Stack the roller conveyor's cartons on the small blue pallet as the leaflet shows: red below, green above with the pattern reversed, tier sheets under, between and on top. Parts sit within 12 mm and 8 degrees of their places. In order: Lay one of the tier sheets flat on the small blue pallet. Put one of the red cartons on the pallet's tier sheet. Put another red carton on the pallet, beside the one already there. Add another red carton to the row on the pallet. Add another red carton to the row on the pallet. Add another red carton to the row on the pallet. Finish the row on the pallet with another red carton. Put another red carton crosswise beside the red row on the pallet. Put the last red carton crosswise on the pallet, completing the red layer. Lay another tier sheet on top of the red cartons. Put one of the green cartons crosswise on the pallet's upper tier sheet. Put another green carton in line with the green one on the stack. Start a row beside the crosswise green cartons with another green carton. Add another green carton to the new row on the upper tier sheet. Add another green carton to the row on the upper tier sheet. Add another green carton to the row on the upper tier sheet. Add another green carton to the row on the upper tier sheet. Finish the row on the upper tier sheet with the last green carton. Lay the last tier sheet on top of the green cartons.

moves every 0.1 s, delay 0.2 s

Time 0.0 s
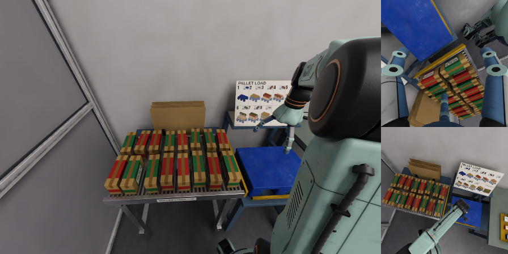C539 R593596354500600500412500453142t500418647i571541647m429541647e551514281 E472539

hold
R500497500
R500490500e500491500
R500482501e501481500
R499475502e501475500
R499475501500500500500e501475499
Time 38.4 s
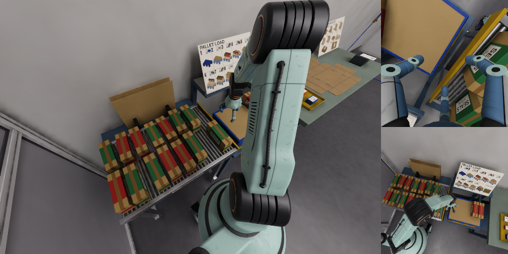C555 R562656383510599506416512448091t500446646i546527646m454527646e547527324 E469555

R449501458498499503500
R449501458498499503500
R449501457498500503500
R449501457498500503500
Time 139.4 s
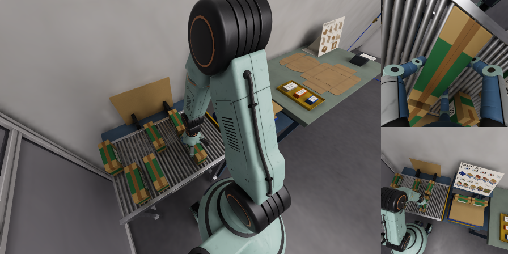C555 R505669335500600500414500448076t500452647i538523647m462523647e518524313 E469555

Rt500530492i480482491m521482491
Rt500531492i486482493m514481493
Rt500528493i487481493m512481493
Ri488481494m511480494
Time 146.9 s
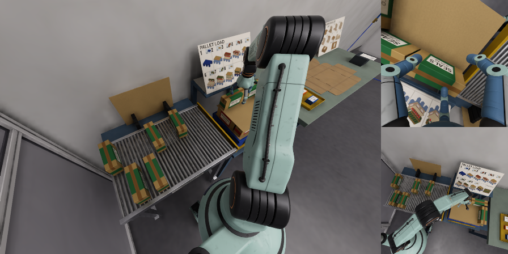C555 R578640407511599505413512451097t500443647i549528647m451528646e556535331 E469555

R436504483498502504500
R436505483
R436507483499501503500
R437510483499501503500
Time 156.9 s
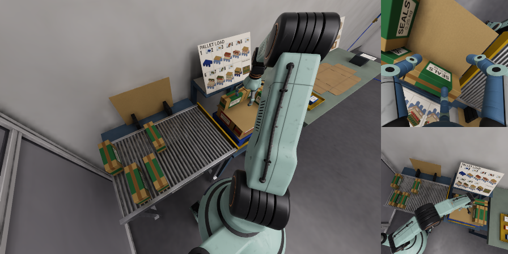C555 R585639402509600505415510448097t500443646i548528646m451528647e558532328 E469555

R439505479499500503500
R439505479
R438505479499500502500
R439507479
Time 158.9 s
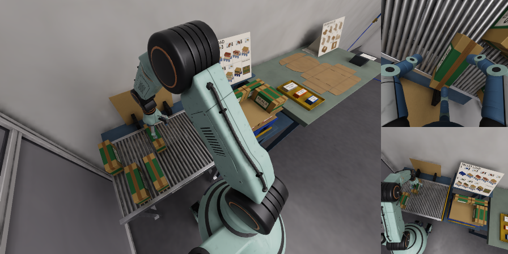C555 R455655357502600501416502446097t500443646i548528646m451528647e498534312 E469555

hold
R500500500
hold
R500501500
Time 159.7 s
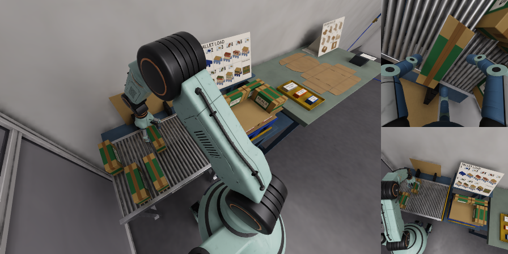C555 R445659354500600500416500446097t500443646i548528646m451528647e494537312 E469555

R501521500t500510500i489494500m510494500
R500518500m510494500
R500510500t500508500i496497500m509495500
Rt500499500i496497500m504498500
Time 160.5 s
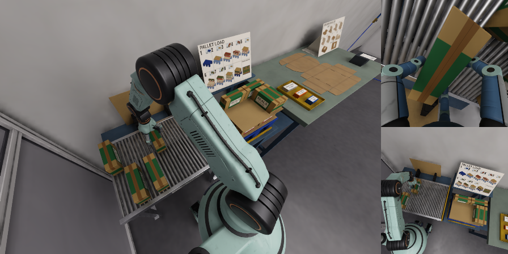C555 R445670354499600500416499446074t500451647i537522647m463522647e491543315 E469555

Rt500529492i480483491m520483491
Rt500531492i487483494m512483494
Rt500528493i490482494m510482494
Ri491481494m509481494
R500499500
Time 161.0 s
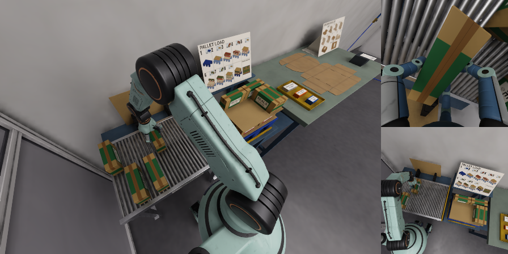C555 R445670354499600500416500446056t500453646i523520644m476519644e491543315 E469555

R500491500i492480494m508480494
R500480500
R504464500i493479494m507480495
R510452501
R523447504i494479495m506480495
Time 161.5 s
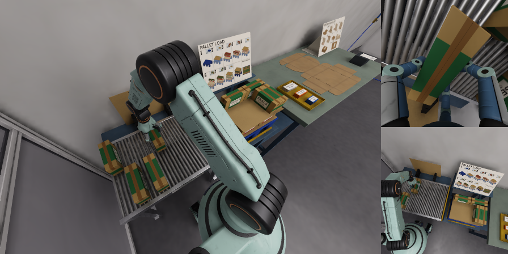C555 R445666354499600500416499446056t500452646i524519644m476518644e492541314 E469555

R537452505
R551466507i495479495m504480495
R561481509500501499500
R565492510i496479495m503480495
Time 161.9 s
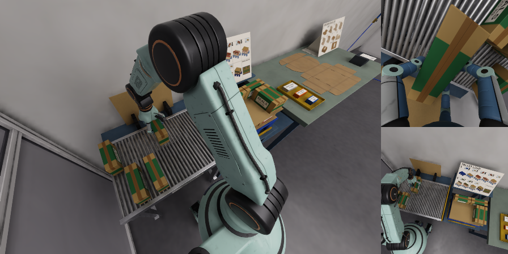C555 R455645355499600500416499446056t500451647i524518645m476518645e504527308 E469555

R567497510
R566499509
R567500509
R568500510
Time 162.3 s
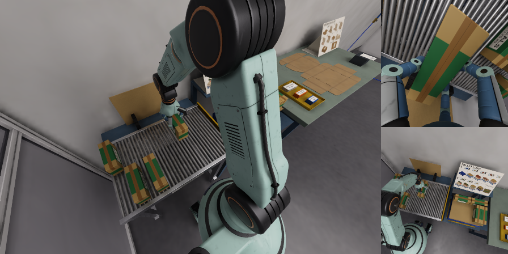C555 R482640359499600500415499447056t500450647i524517645m475517645e519519305 E469555

R568500510
R568500510500501498500
R567500509
R566499510
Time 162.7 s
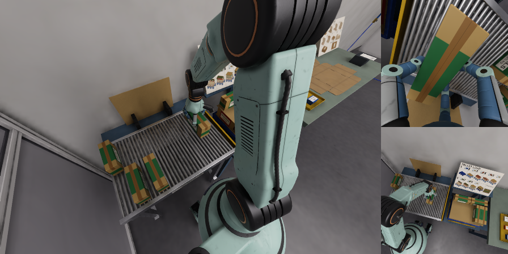C555 R511640363498600500415498447056t500450647i524517645m475516645e530516304 E469555

R568500511
R568501514501500498500
R565502518502501496500
R562504525503501494500
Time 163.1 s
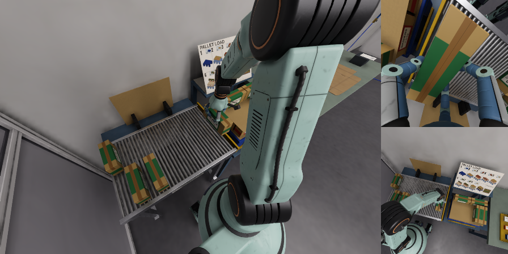C555 R540640367499600500415499448056t500450647i524517645m475516645e540515306 E469555

R559506531504500493500
R558507535504500493500
R557507536504500492500
R558507536505500492500
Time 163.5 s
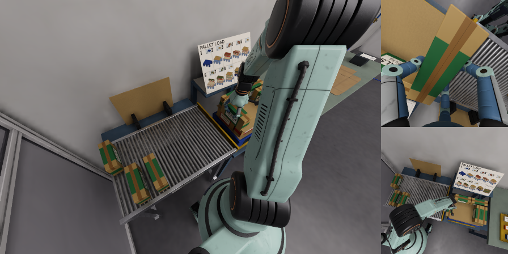C555 R567642377504600503415505448056t500450647i524517645m475516645e550519313 E469555

R557507536505500492500
R554507534505500492500
R549506532505500493500
R537505524504500495500
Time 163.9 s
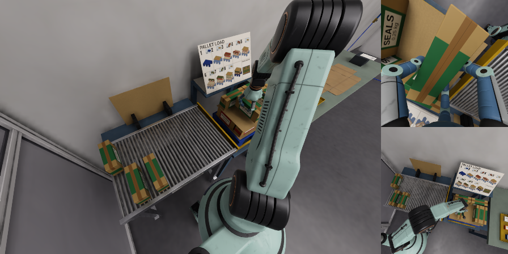C555 R592645392514599509416517449056t500450647i524517645m475516645e559528324 E469555

R523503515502500496500
R510501508
R503500503
hold
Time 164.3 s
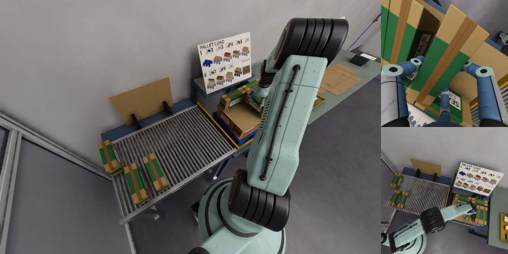C555 R609648402521597513417524450056t500450647i524517645m475516645e566536330 E469555

hold
R500503503501500499500
R500507506
R501511508500499499500
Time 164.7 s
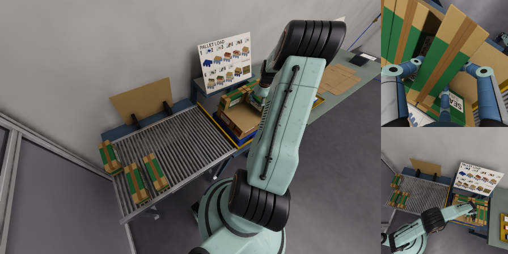C555 R610648403522597513417526450056t500450647i524517645m475516645e567536330 E469555

R501511507
R501509504
R501506502
R500504501
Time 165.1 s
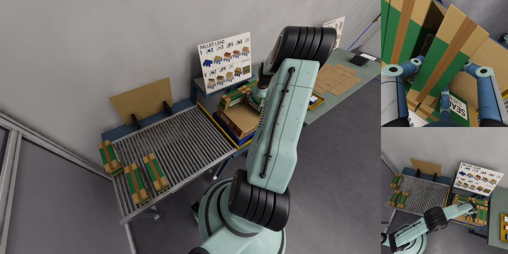C555 R610653406523596513418526449056t500450647i524517645m475516645e567540333 E469555

Ri497480495m503481496
hold
R500501500
R500502500t500524495i495488496m504489497
R500503500t500508499i499496499m501496499
R500503500499500500500t500499500i501500500m499500500
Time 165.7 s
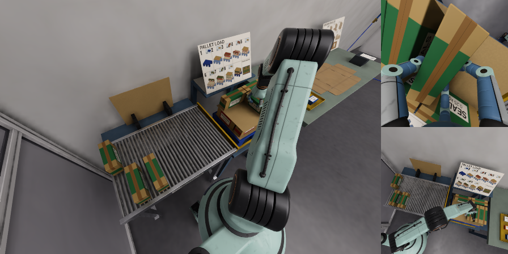C555 R610654406523596514418527449056t500450646i524517645m475516645e568541334 E469555

Rt500497500i503501500m497501500
R500501500t500496500i505502500m495502500
R500499500t500490500i523511501m478511501
R499497499t500490500i520510502m481510502
R499494499500500501500t500491500i515507501m485507501
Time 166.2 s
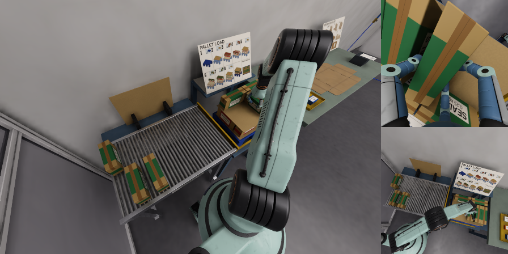C555 R610654406523596513418526449063t500445646i526518645m473517645e568542334 E469555

R499491500499500503500
R502489501497500505500
R505488502496500506500i501500500
R507488504495500508500t500498499
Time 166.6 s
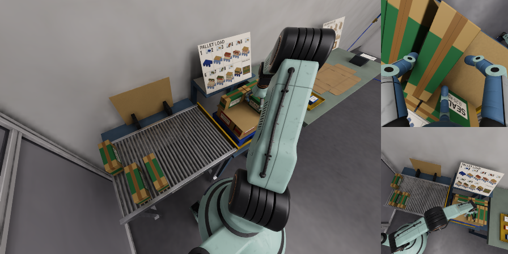C555 R610652406521597512417524449097t500436647i545527646m455527646e568541334 E469555

R506488504495500508500t500496499i503501501m497502501
R498489498497500505500t500495499
R486489490499500502500t500494499i503501500
R470485479499500501500t500503501m499500500
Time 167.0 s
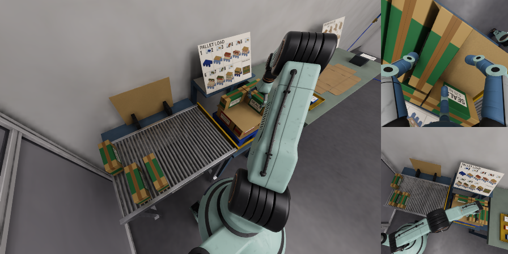C555 R612647407510599506416512448099t500435646i547527647m453527646e572543334 E469555

R457482471t500509501
R450487466499500501500t500512501
R447495464
R446501463499500502500
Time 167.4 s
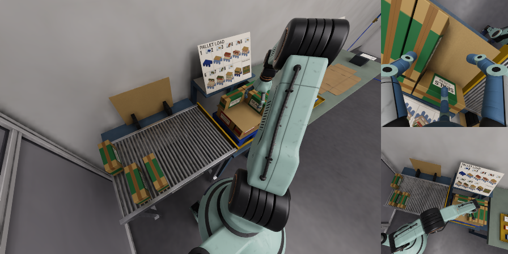C555 R600640399508600505415510448103t500435647i549528647m451528647e565533328 E469555

R447504463
R447506464498500502500
R446506463
R446506463
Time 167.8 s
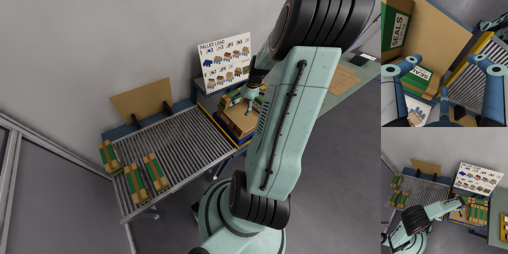C555 R580639385507600504415508448098t500443647i550528647m451528647e553522317 E469555

R446507463499500502500
R446508464
R446508463499500502500
R446507463
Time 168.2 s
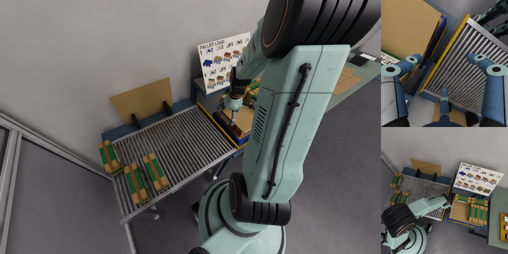C555 R554642368506600503415507448098t500443647i550528647m451528647e543516307 E469555

R446507464499500502500
R446508464
R447508464498499502500
R447508464
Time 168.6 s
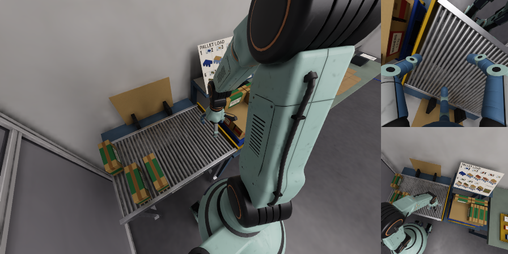C555 R530646352505600503415506448098t500443647i550528647m451528647e535513299 E469555

R446508463499500502500
R445508463
R445508463499500502500
R446508463498500503500
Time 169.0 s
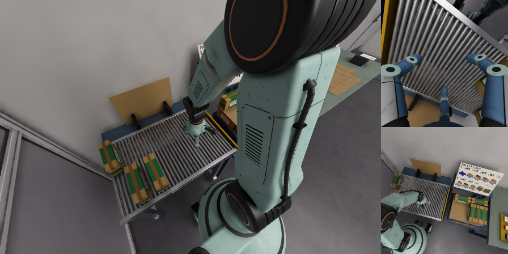C555 R507649336504600502415504447098t500443647i550528647m451528647e527512295 E469555

R446508463
R445508463
R444508463499500502500
R446508463
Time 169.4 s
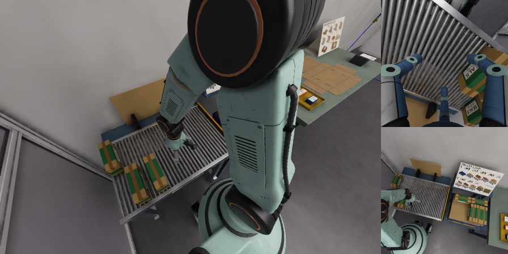C555 R487652322502600501415503447098t500443647i550528647m451528647e517514292 E469555

R450507466498500502500
R461506473
R475504483
R487502492
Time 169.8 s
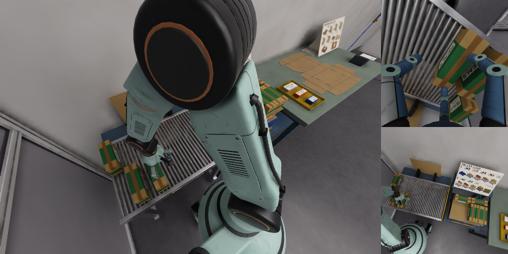C555 R462655305501600501415502447098t500443647i550528647m451528647e504518288 E469555

hold
hold
hold
R500508500500500501500
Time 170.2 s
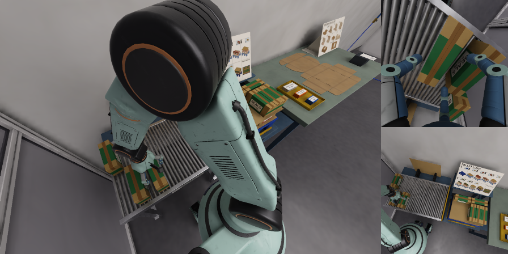C555 R455656300501600500415501447098t500443647i550528647m451528647e499520287 E469555

R500517500
R499522500
R499523500t500503500i495497500m505498500
R500521500t500509500i490494500m510495500
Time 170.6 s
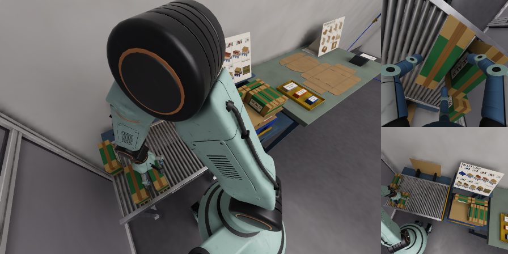C555 R455659300500600500415500447098t500443647i550528647m451528647e497522288 E469555

R500518500t500509500i489494500m510494500
R500510500t500508500i490495500m509494500
Rt500494500i495498500m504497500
Rt500500499i499499500m501499500
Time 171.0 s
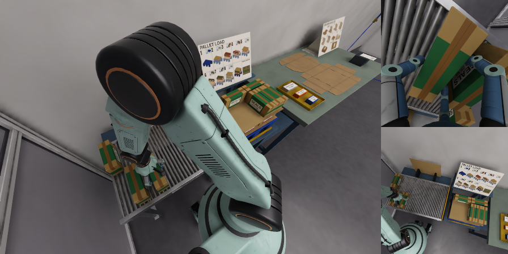C555 R455669300500600500415500447082t500449647i542524647m458524647e490527291 E469555

Rt500510499i490494498m510494498
Rt500521497i479487494m521488494
Rt500525495i472483490m528484490
R500500500t500525494i479484491m521485491
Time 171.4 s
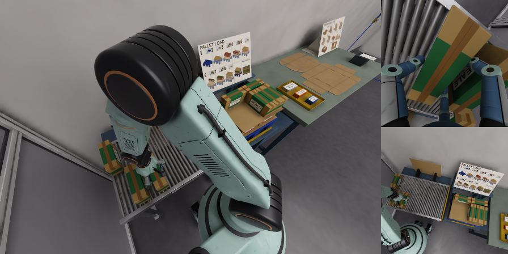C555 R455670300500600500415500447074t500450646i537522647m463521647e490528291 E469555

Rt500530492i484483492m516483492
Rt500529493i490483494m510483494
Rt500528493i490482494m509482494
Ri491481494m508481494
hold
R500498500i492480494m507480494
